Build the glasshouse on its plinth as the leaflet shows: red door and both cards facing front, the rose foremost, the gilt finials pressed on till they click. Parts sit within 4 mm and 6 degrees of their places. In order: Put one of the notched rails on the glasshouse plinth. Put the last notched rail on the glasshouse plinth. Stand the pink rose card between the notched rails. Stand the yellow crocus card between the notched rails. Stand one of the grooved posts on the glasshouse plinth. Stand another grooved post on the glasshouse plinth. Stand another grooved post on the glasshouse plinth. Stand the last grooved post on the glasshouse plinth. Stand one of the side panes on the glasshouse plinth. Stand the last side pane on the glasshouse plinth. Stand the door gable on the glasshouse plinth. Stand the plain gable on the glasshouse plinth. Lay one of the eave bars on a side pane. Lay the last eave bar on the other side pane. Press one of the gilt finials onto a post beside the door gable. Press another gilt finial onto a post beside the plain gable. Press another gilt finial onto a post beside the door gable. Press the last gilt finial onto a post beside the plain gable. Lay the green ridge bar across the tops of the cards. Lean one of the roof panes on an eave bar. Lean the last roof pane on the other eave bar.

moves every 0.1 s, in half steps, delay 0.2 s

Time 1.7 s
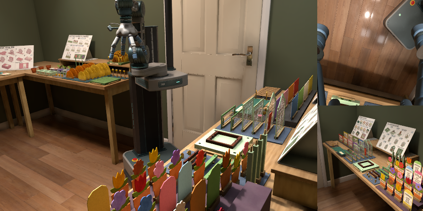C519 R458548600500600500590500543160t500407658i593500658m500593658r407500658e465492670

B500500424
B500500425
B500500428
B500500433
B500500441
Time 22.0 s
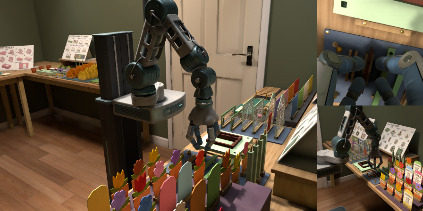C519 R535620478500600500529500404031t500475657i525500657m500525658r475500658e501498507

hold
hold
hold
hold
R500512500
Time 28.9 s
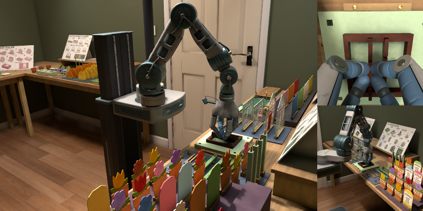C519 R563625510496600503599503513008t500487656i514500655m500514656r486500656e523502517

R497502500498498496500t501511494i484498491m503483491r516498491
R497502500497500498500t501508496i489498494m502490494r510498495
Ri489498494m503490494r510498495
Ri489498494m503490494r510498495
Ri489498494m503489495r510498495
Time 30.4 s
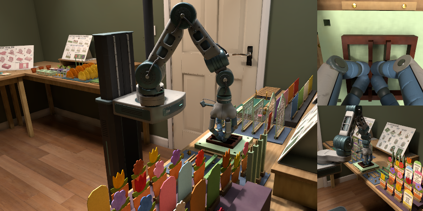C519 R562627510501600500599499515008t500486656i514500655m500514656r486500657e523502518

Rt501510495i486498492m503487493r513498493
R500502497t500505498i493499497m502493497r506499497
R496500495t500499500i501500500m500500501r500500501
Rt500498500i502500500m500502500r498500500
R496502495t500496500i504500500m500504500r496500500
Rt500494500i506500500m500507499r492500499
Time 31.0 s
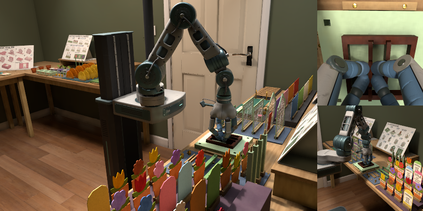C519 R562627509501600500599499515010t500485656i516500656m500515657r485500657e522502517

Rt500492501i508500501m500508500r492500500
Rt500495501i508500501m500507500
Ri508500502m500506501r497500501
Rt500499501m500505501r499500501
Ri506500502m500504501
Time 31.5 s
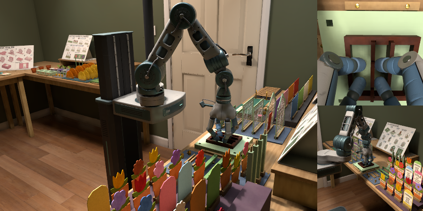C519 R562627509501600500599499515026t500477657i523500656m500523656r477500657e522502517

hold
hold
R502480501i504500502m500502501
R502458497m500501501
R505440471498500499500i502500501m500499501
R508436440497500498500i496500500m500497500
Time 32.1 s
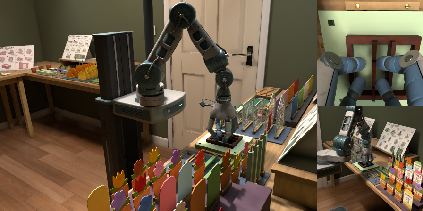C519 R562627509501600500599499515030t500476658i526500657m500526657r476500658e521501517

R510440415497500498500i495500499
R511446400497500498500i495500499
R514452397496500495500
R515456395496502495500
R515456395496502495500
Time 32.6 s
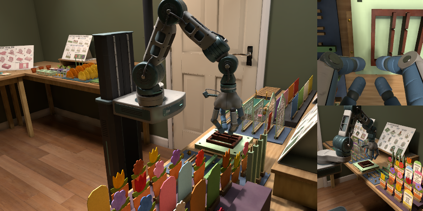C519 R564611493503600498599497515029t500476658i525500658m500524658r476500658e512498514

R515456395494500495500
R514458400494500495500
R512462409496502495500
R511470427498502496500
R506478449497500498500
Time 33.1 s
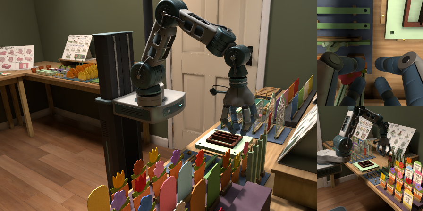C519 R567599466508600494599493515028t500476658i524500658m500524658r476500658e511500506

R504488475
hold
hold
hold
hold
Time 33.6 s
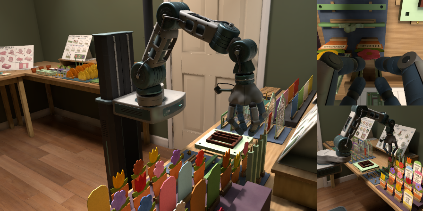C519 R569594454510599493599492515028t500476658i524500658m500524658r476500658e512502502

R502516501
R500534500
R499548502e507516488
R499550502
R499542502
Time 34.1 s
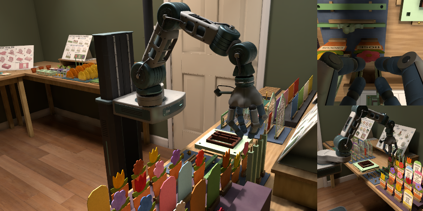C519 R569597454510599493599492515028t500476658i524500658m500524658r476500658e513502501

R500530500
R500516500
hold
hold
hold
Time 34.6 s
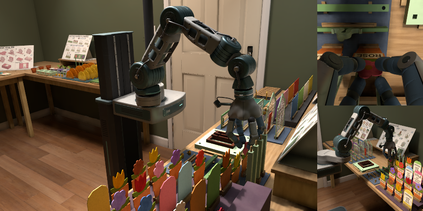C519 R569607454509599493599492515028t500476658i524500658m500524658r476500658e515505499

Rt500505500i494500500m500494500r505500500
hold
Rt500505500m500494500r505500500
Rt500506500i494500500m500494500r505500500
Rt500505500i494500500m500494500r505500500
Rt500506500i494500500m500494500r505500500
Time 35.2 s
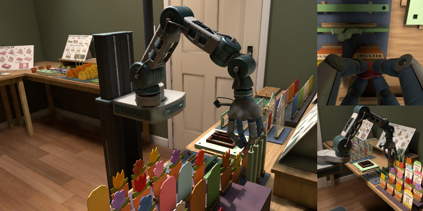C519 R569607454510599493599492515017t500482658i518500658m500518658r481500658e515505499

Rt500506500i494500500m500494500r505500500
Rt500506500i494500500m500499500r505500500
Rt500502499i497500499m500497499r502500499
Rt500506496i491500494m500489494r509500495
Rt500510493i484500490m500482490r515500491
Rt500513492i481500488m500479488r518500489
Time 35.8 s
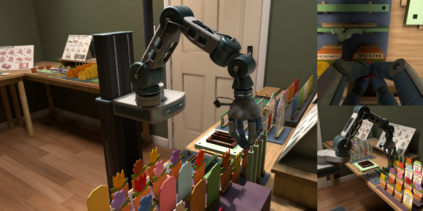C519 R569607454510599493599491514006t500488659i512500659m500514659r486500659e515505499

Rt500512493m500481489
hold
Rt500511494
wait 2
R500478500
R502456501
R500428510
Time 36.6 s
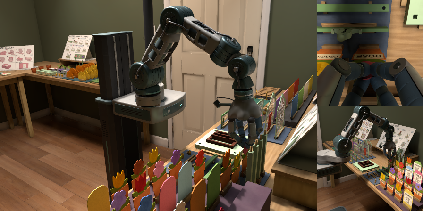C519 R569607454510599493599492514003t500489657i511500657m500511658r488500657e515505499

R496418525502500501500
R490432558
R486458590502500504500
R484484609504500505500
R483500613504500505500
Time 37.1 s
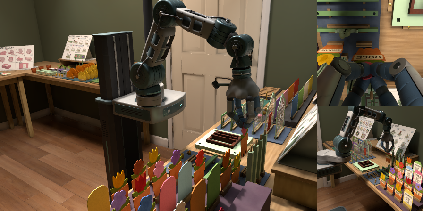C519 R568590463509599493599492514003t500489657i511500657m500511658r488500657e509499506

R483508613504500505500
R483510613504500505500
R482512612505500504500
R483512611505500504500
R483514608506500505500
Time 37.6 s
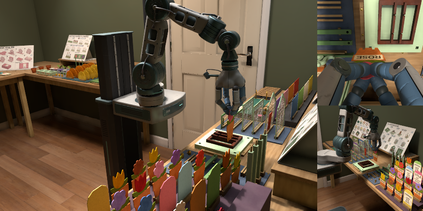C519 R564590492505600495599495514003t500489657i511500657m500511658r488500657e501494518

R486516600
R491522571
R494524541503500502500
R498518516
hold
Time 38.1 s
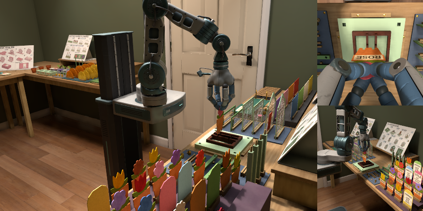C519 R560595515503600497599497514003t500489657i511500657m500511658r488500657e496492524

hold
hold
R502502501498500499500
R503506502497502498500
R503506502
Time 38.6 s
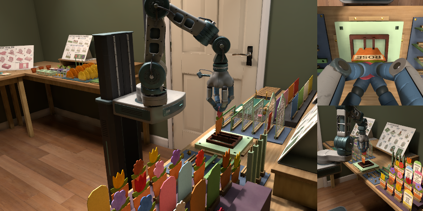C519 R560596517502600498599498514003t500489657i511500657m500511658r488500657e498492524

R500506500m500481488r516500491
R500508500
R500510500
R500512500
R500514500
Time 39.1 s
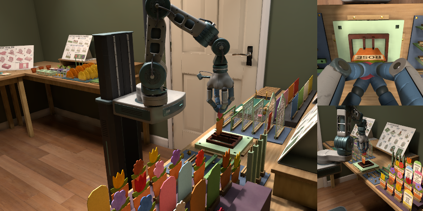C519 R561598517503600497599497513003t500489657i511500657m500511657r488500657e499492524

R500516500
R500516500
R500516500
R500514500
hold
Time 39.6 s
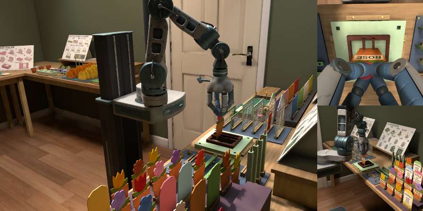C519 R561602517503600497599497513003t500489657i511500657m500511657r488500657e501493524

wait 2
Rt500508496i486500493m500486492r512500494
Rt500503499i495500498m500495498r504500498
Rt500499500i501500500m500501500r499500500
Rt500497500i503500500m500503500r497500500
Rt500495499i505500499m500505499r495500499
Rt500491500i509500500m500508500r491500500
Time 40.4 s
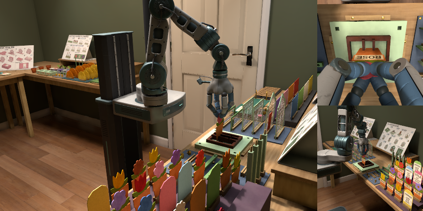C519 R561603517503600497599497513006t500488658i512500658m500513658r487500657e502493524

Ri509500499m500508499r492500500
Rt500496501i505500500m500504500r497500501
Ri501500500
hold
hold
hold
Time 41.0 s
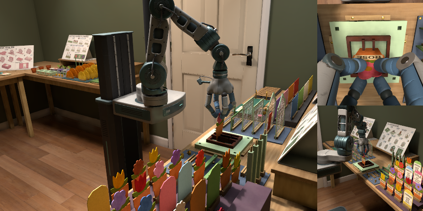C519 R561603517503600497599497513023t500479658i521500657m500521657r479500657e502493524

R500480500
R494458498
R471440488
R441436478498500499500
R420440469497500498500
R408448465497500498500
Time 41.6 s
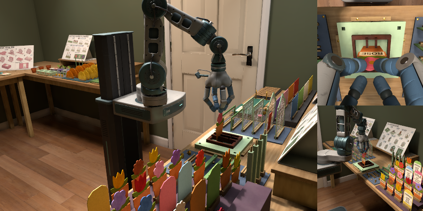C519 R557594515504600497599497513022t500479658i521500657m500521657r480500658e495492524

R406452458e391506514
R412450450496498499500e401506520
R429448435496498499500
R453446423497500498500
R483446411496500499500
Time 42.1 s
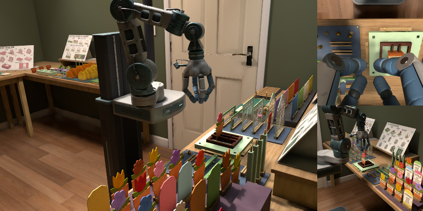C519 R534580505507600494599494514022t500479658i521500657m500521657r480500658e466493528

R506448404496500499500
R528452401496500499500
R543456402496500499500
R549458404494500498500
R549458404495500496500
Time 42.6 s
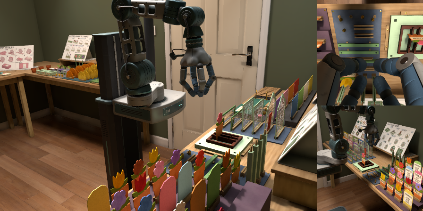C519 R533567481509599491599493514022t500479658i521500657m500521657r480500658e468492530

R546458404495500496500
R547458403494500498500
R549462404494500498500
R552470403495500496500
R548500405495500496500
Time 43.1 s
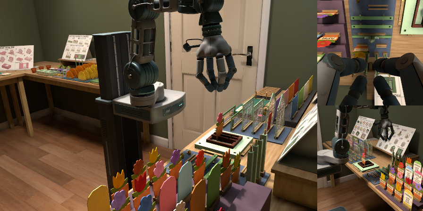C519 R545555456510599488599491515022t500479658i521500657m500521657r480500658e486493517

R543534415495500496500
R534572440e530528455
R521596466
R508610486
R504614498
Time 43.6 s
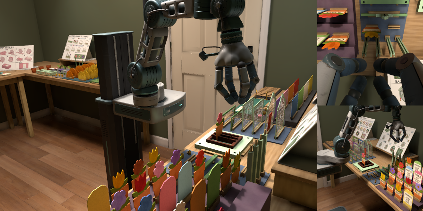C519 R554563435512598487598490515022t500479658i521500657m500521657r480500658e500499501

R503614502
R502604504
R500582503498500499500
R502558504
R500528503
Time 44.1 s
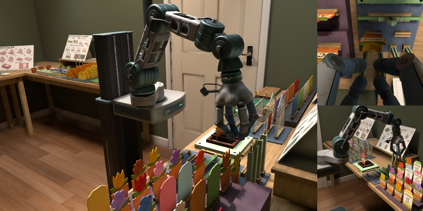C519 R555590434512598486598490515022t500479658i521500657m500521657r480500658e502503496

hold
R500500500
hold
hold
R500516500495500504500
R500532503490500507500
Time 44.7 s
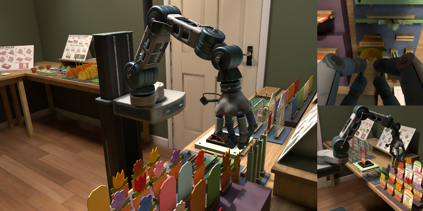C519 R555596435513598485598489515022t500479658i521500657m500521657r480500658e503505495

R502546504492500507500
R502548501495500504500
R500544500
R500530500
R499516502
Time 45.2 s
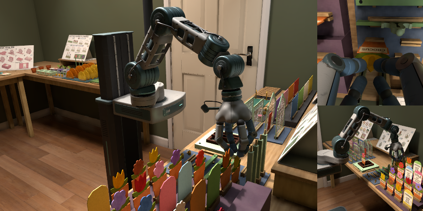C519 R555604435509598481599494515022t500479658i521500657m500521657r480500658e507506495

hold
hold
hold
hold
Rt500506500i495500500m500496500r505500500
hold
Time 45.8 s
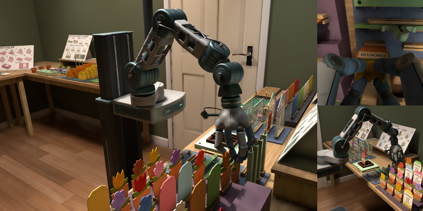C519 R555608435509598480599494515022t500479658i521500657m500521657r480500658e508507494

Rt500506499m500495500r505500500
Rt500506499i495500500m500495500r505500500
Rt500506500i495500500m500495500r505500500
Ri495500500m500495500r506500500
Rt500499500i495500500m500500499r500500499
